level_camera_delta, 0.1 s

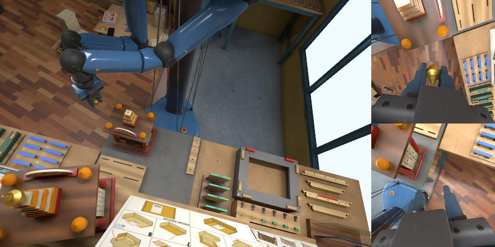R -355 767 538, 12 91 -41, -96 0 -29, 41. L -290 694 432, 0 100 0, -68 0 -73, 27. Base. Camera 1822, 11 89 45, 99 -13 0

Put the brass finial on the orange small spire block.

R500500500 L500500500500500500473 B480543500
